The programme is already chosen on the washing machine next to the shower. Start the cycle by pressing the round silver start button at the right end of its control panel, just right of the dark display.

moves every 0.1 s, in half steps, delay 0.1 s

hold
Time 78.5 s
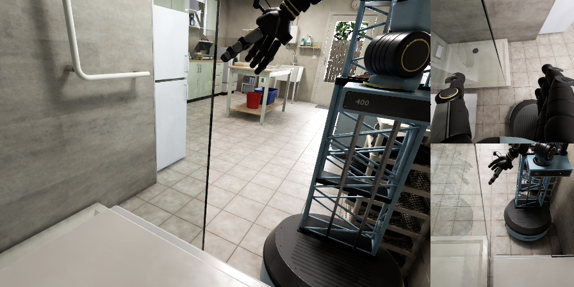C522 R522506458442575531558511581152t500408676i530590678m500590678r470590678e639369455

Rt500509504i500495502m500495502r500495502
Rt500540512i500476509m500476509r500476509
Rt500581510i500449512m500449512r500449512
Rt500611490i500436509m500436509r500436509
Rt500602474i500444502m500444502r500444502
hold
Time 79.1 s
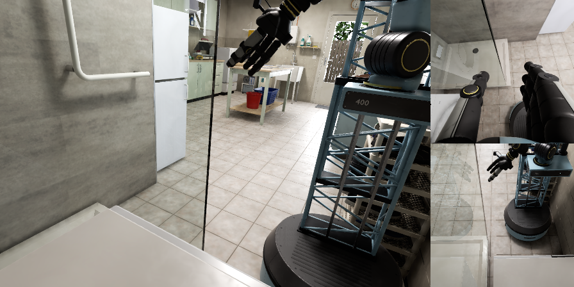C522 R522506458442575531558511581046t500476689i530546691m500546691r470546691e639369455

Ri500489499m500494500r500489499
Rt500518489i500499499m500490499r500499499
Rt500510491i500495490m500471488r500495490
Rt500490500i500492470m500468468r500492470
Rt500482499i500500451m500477448r500500451
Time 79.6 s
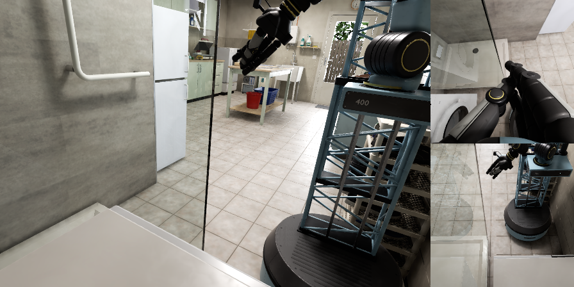C522 R522506458442575531558511581000t500522675i530512687m500536691r470512687e639369455

Rt500478502i500507459m500482451r500507459
Rt500480505i500511475m500478461r500511475
Rt500492500i500505491m500491481r500505491
Rt500493500i500504496m500501496r500504496
Rt500495500m500501495
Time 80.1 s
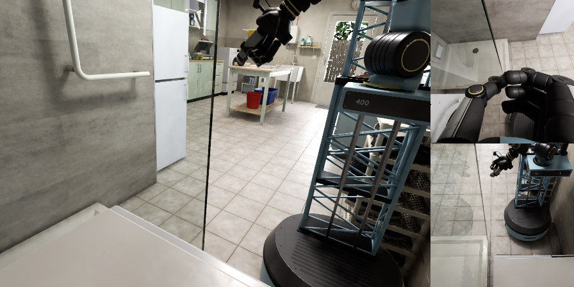C522 R522506458442575531558511581000t500503674i530512634m500516638r470512634e639369455

R490506488502496498500t500496502m500499495
R477518470506492498500t500499501m500498496
R459532449510486496500t500500502
R451544433514482496500
R449552423516478496500
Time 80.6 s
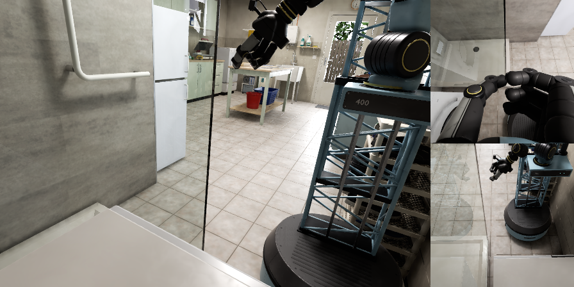C522 R518510452442575531553507584000t500499675i530514632m500516633r470514632e630370453

R451556421518476498500m500499500
R455558419518474500500t500501500m500499499
R461560419516472500500
R465562421516472500500
R467564423516472502500e409546456
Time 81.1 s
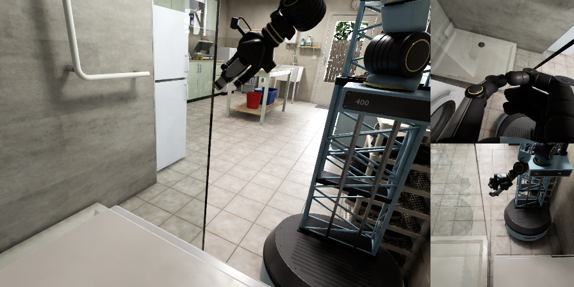C522 R506523434437572530536493593000t500499676i530514632m500515632r470514632e602377442

R469568423516470504500
R471570424514470504500
R475570424514470504500
R475570424514470504500
R475572426512468504500e427564453
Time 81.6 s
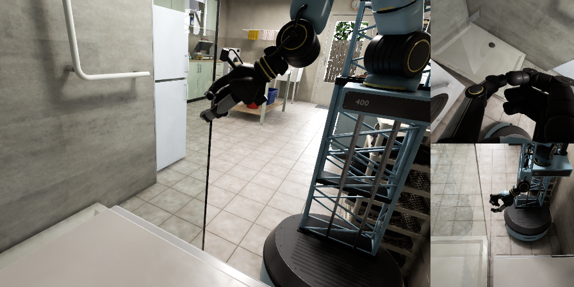C522 R496543411429567522508477597000t500500676i530514632m500515632r470514632e579391428

R475572426512468506500e429568455
R477572428512468506500e435572455
R479574426512466508500e441576453
R479572428512466508500e447576453
R479570430512466510500e451576455
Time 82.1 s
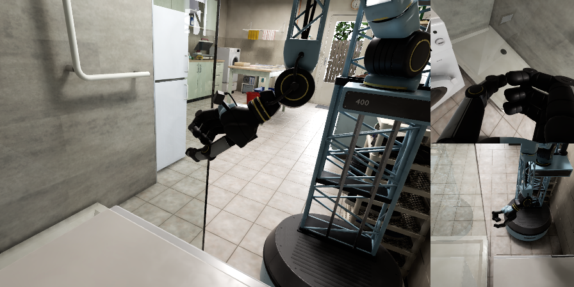C522 R490562390422561508482465592000t500500676i530514632m500515632r470514632e562409415

R477564432512466510500e457576459
R477560434512464512500e463574461
R477552438510466514500e467570465
R477544442510466514500e473564470
R477532446508470514500e478554476
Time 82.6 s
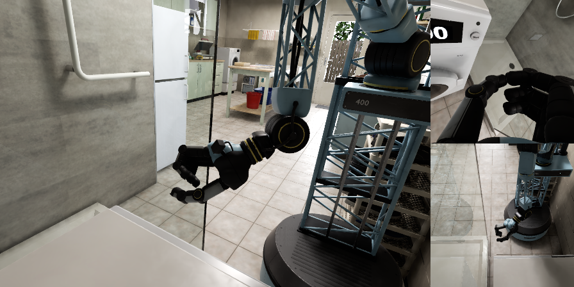C522 R484579372416554490460452578000t500500676i530514632m500515632r470514632e551429403

R477520456508474514500e484544482
R481512466506478512500
R484504476504484510500
R492502486502490506500
R496498494500496504500
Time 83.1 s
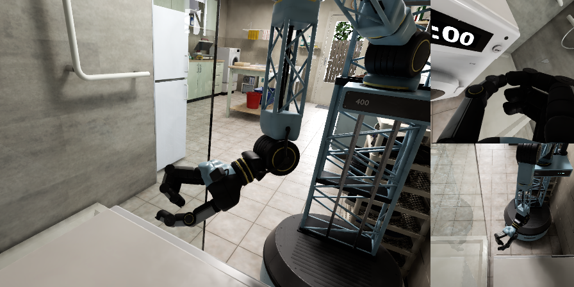C522 R478585360415546475450442564000t500500676i530514632m500515632r470514632e547439398

R498498500
hold
hold
hold
R486496484
R471494466e502502494
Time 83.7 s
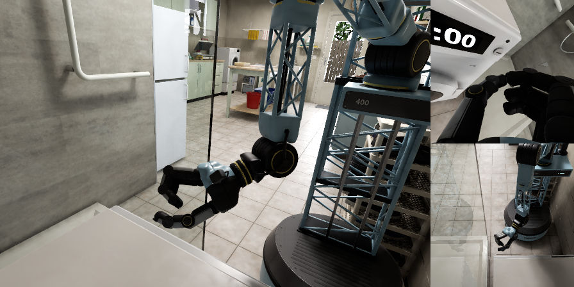C522 R478585359414544473450441564000t500500676i530514632m500515632r470514632e547440398

R467494455e502504492
R471496458e504506490
R479496466
R486498476
R492500484
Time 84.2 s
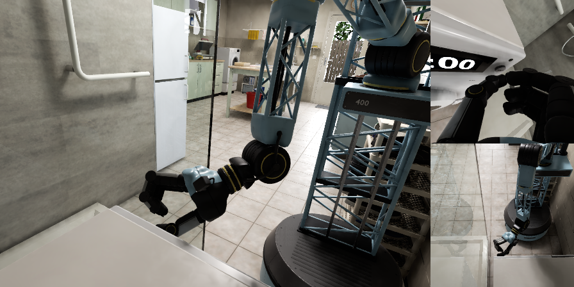C522 R470584349414544473450441564000t500500676i530514632m500515632r470514632e548442395

R494500490
R496500494
hold
Rt500499501
hold
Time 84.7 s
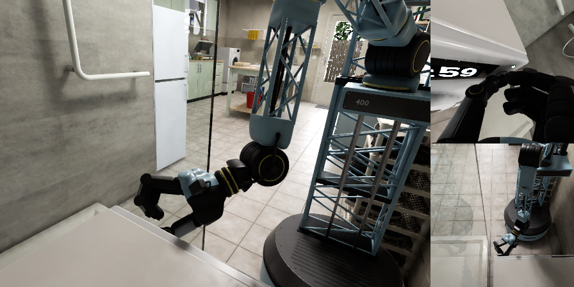C522 R469584347414544473450441564000t500501675i530514632m500515632r470514632e549442394

R500498502
R514498522
R531496545t500498501e496484518
R555492559t500499501e498476522
R573488561e506472516
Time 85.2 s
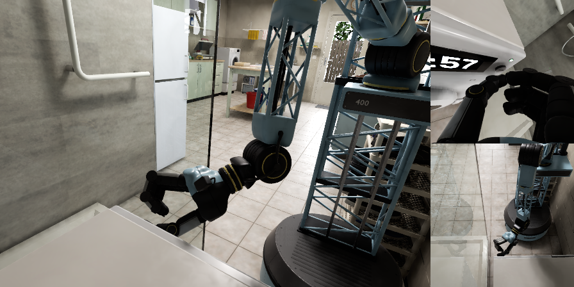C522 R471583350414544473450441563000t500500676i530514632m500515632r470514632e548441396

R581482551e512470510
R579480539t500501499e516472504
R568482527e516476498
R554486517e514484494
R532492509
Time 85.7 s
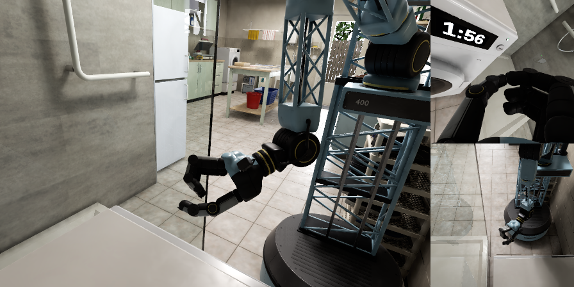C522 R492579364415544473450442564000t500500676i530514632m500515632r470514632e551433398

hold
hold
hold
hold
hold
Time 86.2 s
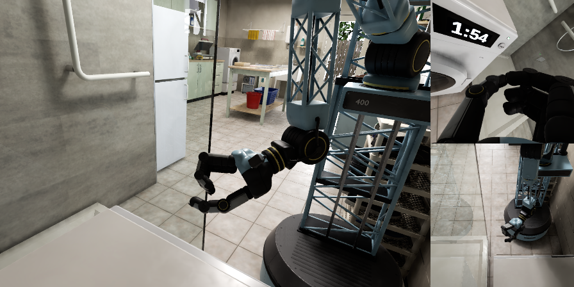C522 R496578365414544473450441564000t500501676i530514632m500515632r470514632e552432397

hold
hold
hold
hold
hold
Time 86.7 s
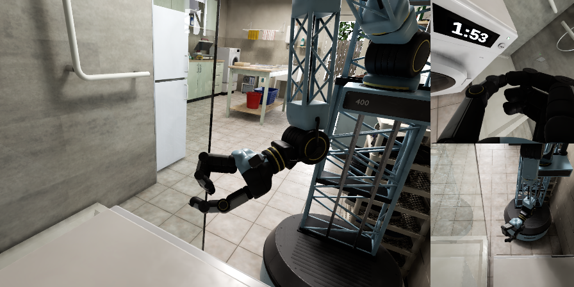C522 R496578365414544473450441564000t500501676i530514632m500515632r470514632e552432397

hold
hold
hold
hold
hold
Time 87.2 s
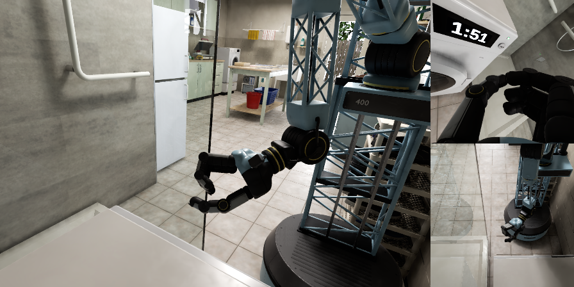C522 R496578365414544473450441564000t500501676i530514632m500515632r470514632e552432397

hold
hold
hold
hold
hold
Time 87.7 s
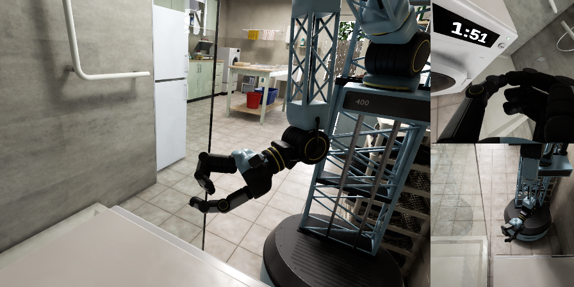C522 R496578365414544473450441564000t500501676i530514632m500515632r470514632e552432397

done
